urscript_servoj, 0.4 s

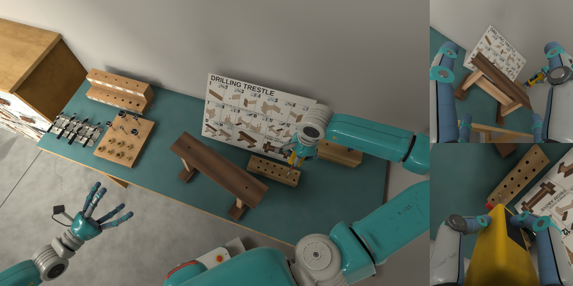R joints 63 108 -68 126 -79 76 -97, 315 -451 252, -1 0 -100, 64 -77 0, 34, tips 0 -25 122, 23 0 122, 0 23 122, -25 0 122. L joints 87 77 -114 129 -90 -32 -11, 418 132 309, 45 -89 -8, 5 -7 100, 126, tips 0 73 123, 73 0 123, 0 -73 123, -73 0 123. Torso joints 571. Base. Camera 116 -114 1025, 42 -13 -90, -42 -91 -7
servoj([1.1019, 1.8819, -1.1927, 2.1909, -1.3706, 1.3304, -1.6949]) # right
rq_move(185) # right
set_thumb([0.000, -0.025, 0.122]) # right
set_index([0.023, 0.000, 0.122]) # right
set_middle([0.000, 0.023, 0.122]) # right
set_ring([-0.025, 0.000, 0.122]) # right
servoj([1.5121, 1.3448, -1.9946, 2.2601, -1.5623, -0.5610, -0.1879]) # left
rq_move(0) # left
set_thumb([0.000, 0.073, 0.123]) # left
set_index([0.073, 0.000, 0.123]) # left
set_middle([0.000, -0.073, 0.123]) # left
set_ring([-0.073, 0.000, 0.123]) # left
set_torso([0.571])
set_base([0.000, 0.000, 0.0000])

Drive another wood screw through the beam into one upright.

servoj([1.2510, 1.6222, -1.0894, 1.9687, -1.3369, 1.5830, -1.6167]) # right
rq_move(216) # right
set_thumb([0.000, 0.015, 0.090]) # right
set_index([-0.025, 0.000, 0.073]) # right
set_middle([0.000, -0.025, 0.073]) # right
set_ring([0.024, 0.000, 0.072]) # right
servoj([1.5115, 1.3462, -1.9951, 2.2615, -1.5633, -0.5613, -0.1887]) # left
